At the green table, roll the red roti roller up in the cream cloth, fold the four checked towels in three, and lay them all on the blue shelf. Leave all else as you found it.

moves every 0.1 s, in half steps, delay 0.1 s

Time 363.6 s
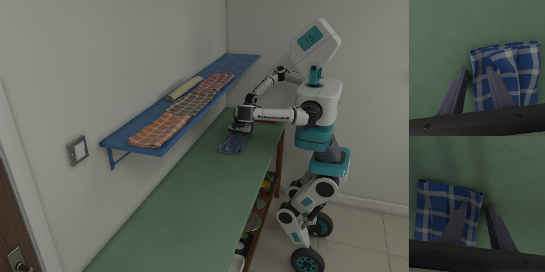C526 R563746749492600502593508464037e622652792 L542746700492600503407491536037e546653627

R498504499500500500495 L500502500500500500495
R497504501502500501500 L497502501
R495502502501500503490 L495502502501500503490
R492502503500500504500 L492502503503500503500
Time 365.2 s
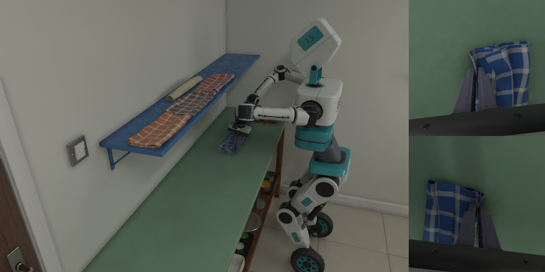C526 R559746750483598506592519465007e622651792 L539746702483598507409481536006e546652627

hold
R497502501499500502500
hold
hold
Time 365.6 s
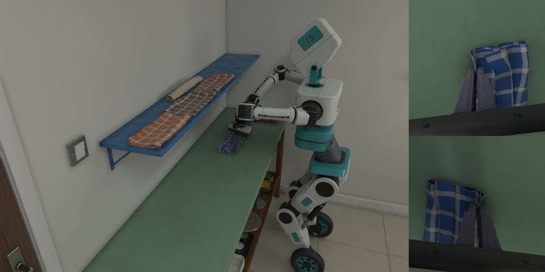C526 R559746750482598506592519465006e622651792 L539745702483598507409481536005e546651627

R497486501503500503500 L496490500500500504500
R497466501503500508500 L497472501503500508500
R493450501505500513500 L497454503505498513500
R492442503506500518500 L497442503506500518500
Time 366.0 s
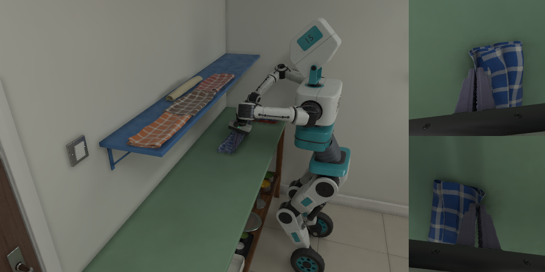C526 R559741750478597508591524465006e624649793 L538741702479597509409477535003e547650626

R495436502508500521500e523456508 L499434502508500523500
R500434504510500524500e526454506 L504432502509500525500
R505434504510500524490 L511432500510500524500
R510434502508502521500 L515434500507500520500
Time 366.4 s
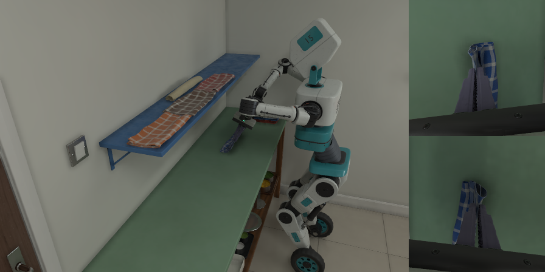C526 R558727751462591514586541468006e628640795 L538727702462591515415459533003e548643623

R517438501506502518500 L520438500506500518500e512462498
R523440501506500516500 L524440499506500516500e514458502
R528440501505500513500 L529440499505500515500e513464505
R527440498504500510500 L529440499503500512500e514466504
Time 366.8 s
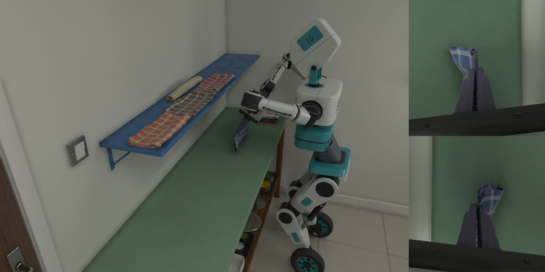C526 R562713751450585519579553470005e635633797 L543713702451585520421447531003e551635621

R524440499503500508500 L525440498503500508500
R522438499504500506500 L522438499501500507500
R520436498504500506500 L520436498502500505500
R520438498502500505500e533468499 L520436498502500505500
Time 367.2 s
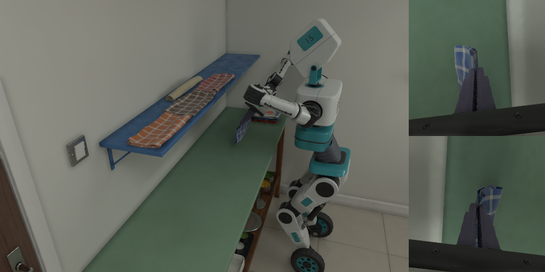C526 R568699751445581521575559471005e643627798 L549699702445581522425441530003e554628621

R520438500 L518436499500498504500
R518436499501500503500 L517436501500500504500
R513436501502500505500 L513436501500500504500
R508434501502500505500 L509436499502500505500e521470492
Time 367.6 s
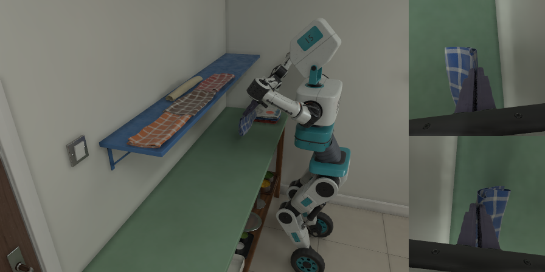C526 R572685750442579521574561472005e650621798 L553685702443579523427438529003e558621620

R504434502502502505500 L506436500502500505500e522470490
R504434502502502505500 L504434502502500505500e521474492
R502434501502500505500 L501432503502500505500e520478493
R501432503504500506500 L501432503502500505500e519478495
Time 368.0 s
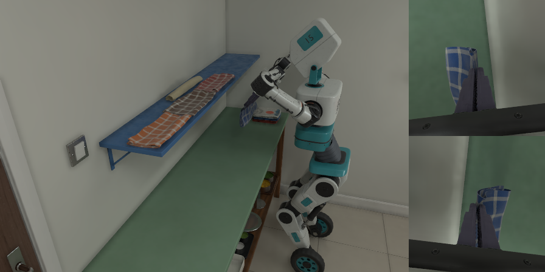C526 R573671750439576523571565472005e655616797 L554671702440576524429435528003e563615618

R501432503504500506500 L502434501502498505500e519478495
R502432501502500505500 L502434501501500507500
R502432501501500507500 L501432503501500507500
R501432503503500508500e518482488 L501432503503500508500
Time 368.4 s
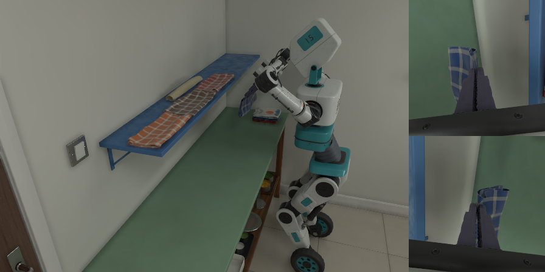C526 R573656751436574524569568474005e659613796 L554656702437573525432432527003e567610616

R499434502504500506500e516480487 L499432502503500508500
R499434502504500506500e514482488 L499432502503500508500
R498432504503500508500 L499432502503500508500
R500432504503500508500 L500434504503500508500
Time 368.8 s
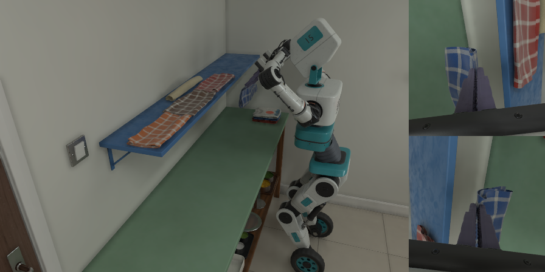C526 R573641751433570525565572475005e663609793 L554641703433570527435428526003e571606616

R500434504503500508500 L500434504503500508500
R496434505502500510500 L496434505503498508500e522480505
R492434508502502510500 L492432508503500508500e523480508
R489434511504502510500 L489434511502500510500
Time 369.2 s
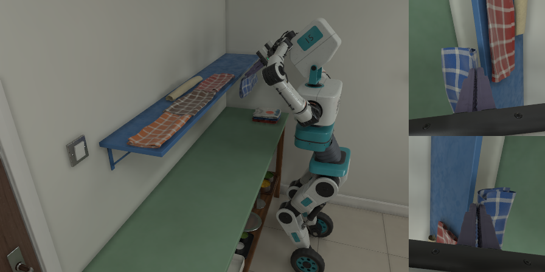C526 R573626752429565526561576477005e664606791 L554626703430566528439424524003e575602617

R484434513504500510500 L484436513504500510500
R481434514504500510500e502488486 L481434514504500510500
R482442512504500510500e503486484 L481440514504500510500
R483450510503500508500e500490489 L483448510504500510500
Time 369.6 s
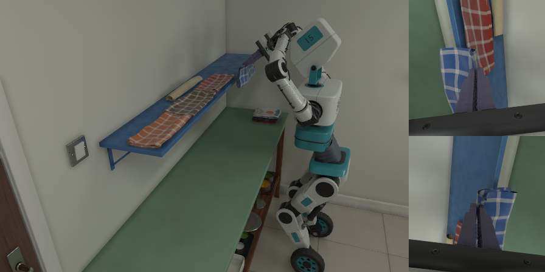C526 R570612755425560528556580479005e664604788 L551612706426560529444420522003e578599620

R485460511503500508500 L485462509503500508500
R490472509 L489472506502500505500
R496484505 L494484504
hold
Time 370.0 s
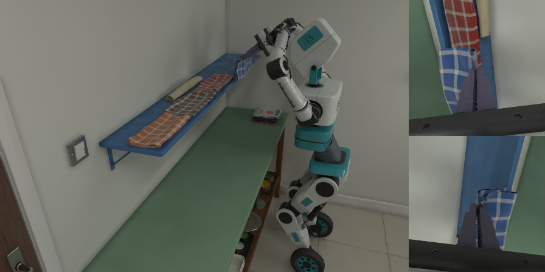C526 R567604757423556529553583480005e664602786 L548604708423556530448417520003e580598622

hold
hold
hold
hold
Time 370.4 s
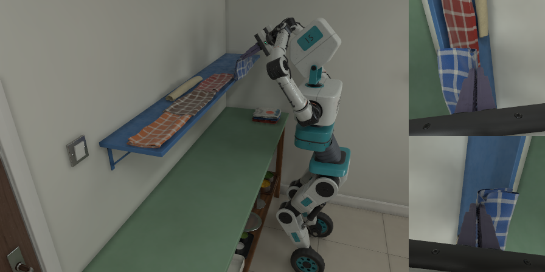C526 R567604757423556529552583480005e664602786 L548604708423556530448417520003e580598622

hold
R500502500
hold
hold
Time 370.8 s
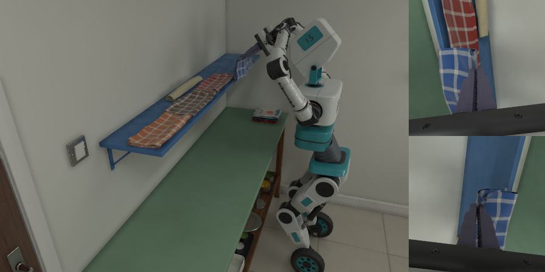C526 R567604757423556529552583480005e664602786 L548604708423556530448417520003e580598622

hold
hold
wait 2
R493488510501500503500 L493490510501500503500
R487476521502500505500 L486478522500500504500
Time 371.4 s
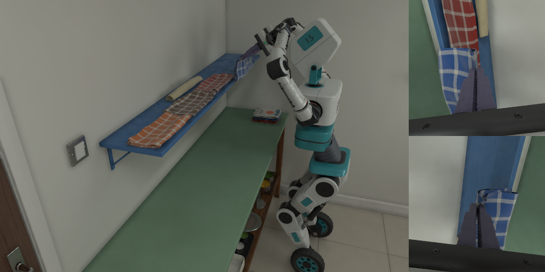C526 R567604757423556529552583480005e664602786 L548604708423556530448417520003e580598622

R480470533502500505500 L480472533502498505500
R475470539501500507500 L475470537503498508500
R471476544501500507500 L473476543503500508500
R471484548503502508500 L473484549501500507500e508496538
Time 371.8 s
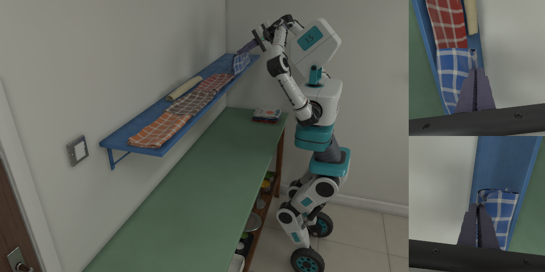C526 R562598765420553530549585481005e663603787 L543598716420552530451415519003e581596629

R471492553 L472492556501500507500e508498543
R474494556502500505500 L474494556504500506500
R473496558501500507500e504516517 L473496558504502506500
R472496560502500505500e502514516 L473496558502502505500
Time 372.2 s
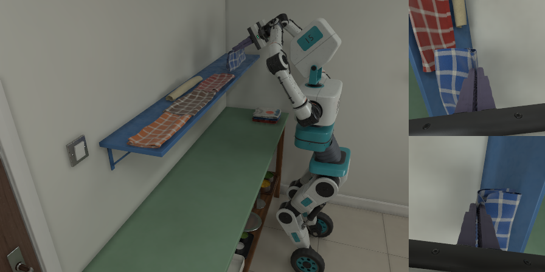C526 R556596776419549531546587482005e661606790 L537596728419549531454413517003e582596639

R471496557503500503500e495514513 L471498557
R470500555e491514511 L470498555501500503500
R467502551501500503500e486512507 L466502551
R463504547 L463502547
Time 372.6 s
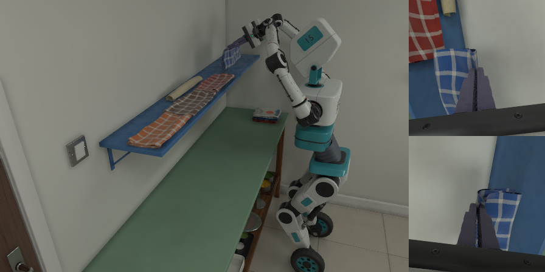C526 R550596789418548531544588483005e660608792 L531596740418548531455412517003e584598651

R460506544 L459506546
R458510543 L458510543501500503500
R460512537 L462512538
R465512531 L465512531
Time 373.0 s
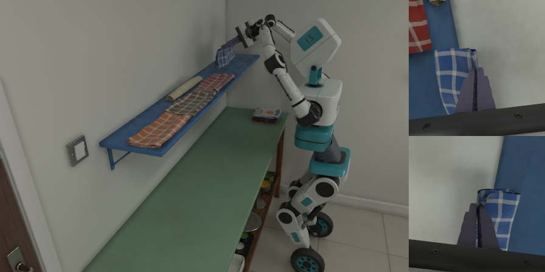C526 R541598799418547531544588483005e655611793 L522598750418548531456412517003e585603663

R473508523 L473508523
R480506516 L480508517
R490502509 L490504509
R497500503
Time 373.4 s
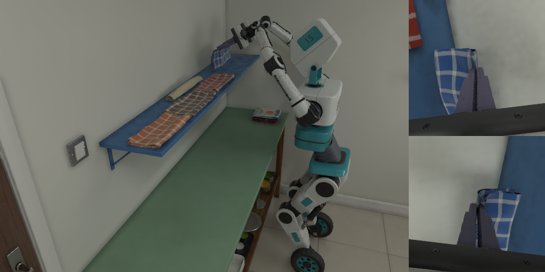C526 R536600803418547531544588483005e651613793 L517600755418547531456412517003e585607670

L500498500
hold
hold
hold
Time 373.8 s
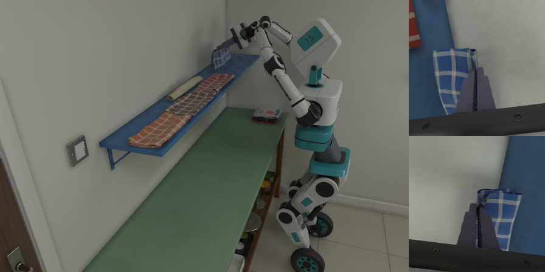C526 R536600804417547532544588483005e650613793 L517600755417547531456412517003e585607670

hold
hold
hold
hold
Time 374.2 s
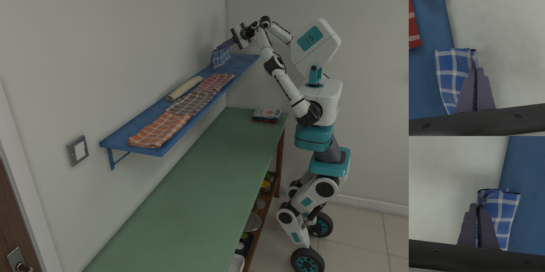C526 R536600804417547532544588483005e650613793 L517600755417547531456412517003e585607670

hold
hold
hold
hold
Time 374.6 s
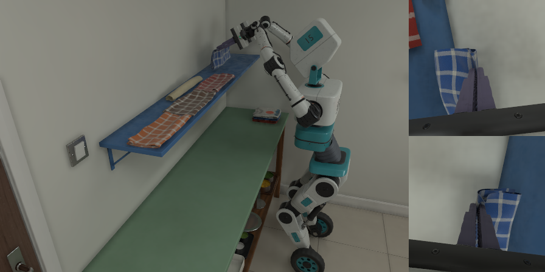C526 R536600804417547532544588483005e650613793 L517600755417547531456412517003e585607670

hold
R500510500 L501510503
R501522503 L501520503
R501530503e513508514 L501528503
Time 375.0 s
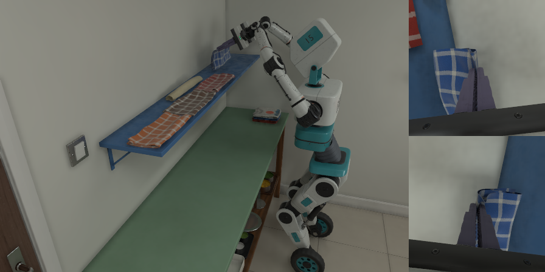C526 R536601804418547532544588483005e651613793 L517601755417547531456412517003e585607670

R504534502e517508516 L502532501
R512534497 L512534498500502500500e484494471
R520534493499500502500 L519534495502502501500
R524532490501500503500 L526534489502500501500
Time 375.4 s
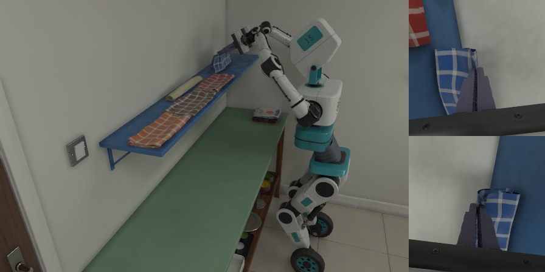C526 R537608804417546532543589483005e655616797 L518608755417546532457411517003e581607665

R525532491501500503500 L527532488499500502500
R526532489 L526530489499500502500
R528532490500500500500 L525530491
R528530490500500500500 L526530489
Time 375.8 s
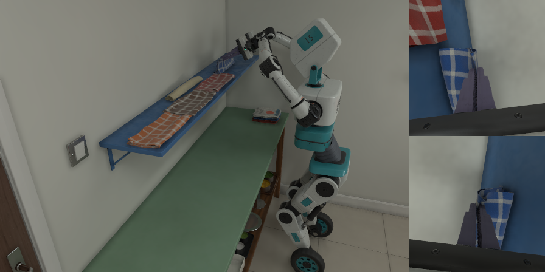C526 R543615801416545532542589484005e661620802 L524615753417544533459410516003e578605659

R528528490 L529530488500500500500
R528530490501500503500 L529530488501500503500
R528530490 L528530490e503492488
R528530490 L528530490
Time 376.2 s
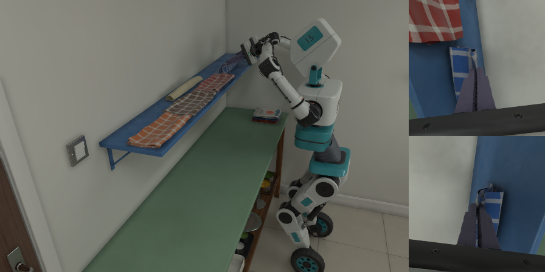C526 R549622799416543533540590484005e667624805 L530622750416543533460410516003e576605655

R528528490500500500500e527508507 L528528490500498500500
R529528488 L529528488
R529528488 L529528488499500502500
R525524491500500500500 L525524491
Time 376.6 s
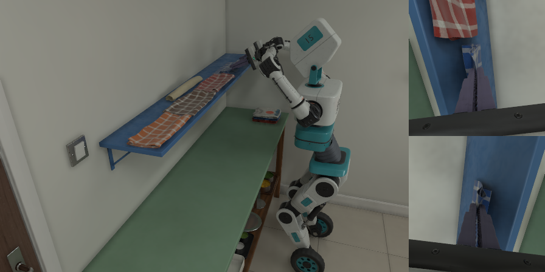C526 R555628796416543533540590484005e673626807 L537628748416542533460409515003e577604653

R523520492 L523522492
R518518493 L518518493
R513512495 L513512495
R505506498 L505506498
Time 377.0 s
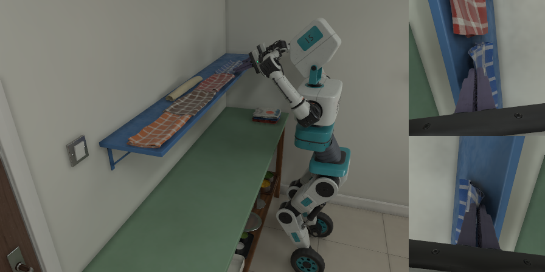C526 R560633795416543533540590485005e677629809 L541632746415542533461409516003e577603652

hold
hold
L500500500
R500498500499500502520 L500498500500500500521
R499496502 L497496501
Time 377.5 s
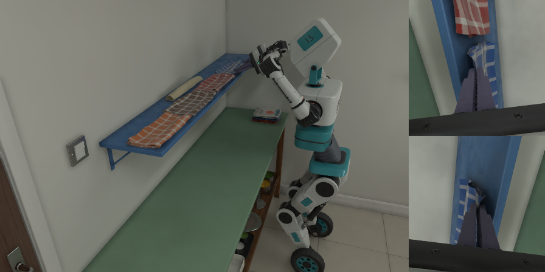C526 R560633795416543533540590484005e678630809 L542633746415542533461409516003e577603652

R497492501502500501500 L497492501
R493488501 L495488502
R498492499 L500488500
R508496497 L508496497
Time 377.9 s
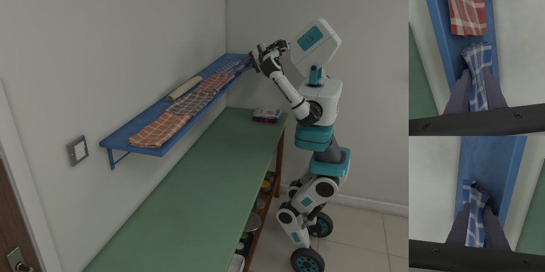C526 R560631795415542533539591485025e677629809 L541631746415542533461409516024e577603652

R520498493 L518498493
R530500491 L528498490
R534498486 L535498484e513486490
R535496480 L535496480e514486487
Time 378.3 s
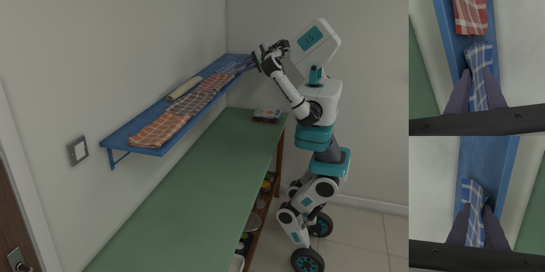C526 R564631793415542533539591485025e679630809 L545630744416542533461409516024e578602651

R529494473 L524496473501500498500e507490479
R517494470499500497500 L507494468499500493500
R511488468 L492488457498500490500
R510484461498500495500 L487484449496500490500
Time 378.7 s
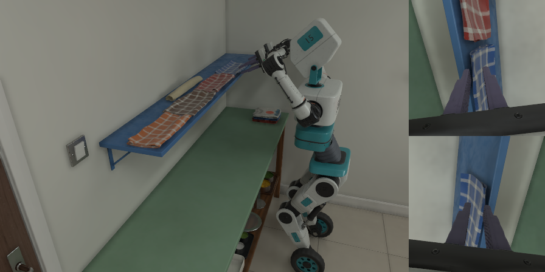C526 R570629787416542533540591485025e682629809 L549629738417545533458411516024e579600647

R512478457499500493540 L487478443496498490540
R511472459499500493540e488460477 L486472440496498490540
R509468465497500492540 L486468440496500490540
R506464466495500491540 L486464440497500492540
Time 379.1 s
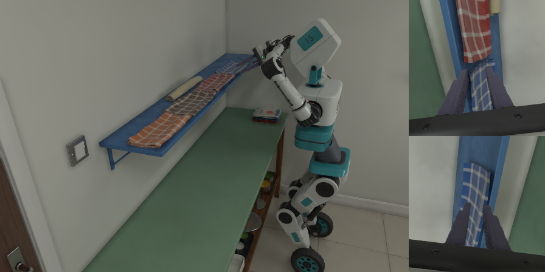C526 R572624779418547532544588483025e679622805 L546624725420552531451415518045e576600636

R505462467496500490540 L488462441499500493521e501498451
R504460469498500490527 L491462444497498492500e505496457
R504458471497500492500 L495458446496498494500e507496464
R503460473497500492500 L500458448496500494500e510498467
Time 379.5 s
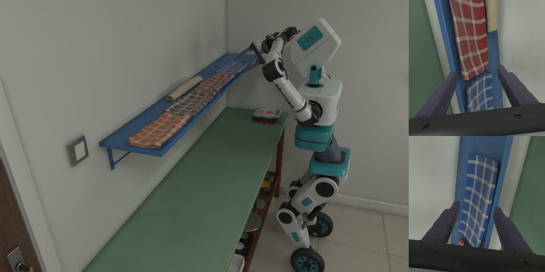C526 R573615771421554531550584481068e674614799 L544615713424557530446418520077e576600625

R501460477497500492500 L507460449498500495500
R500464478499500493500 L512464455498500495500
R500468485498500495500 L513468464
R499476491 L511476474499498497500
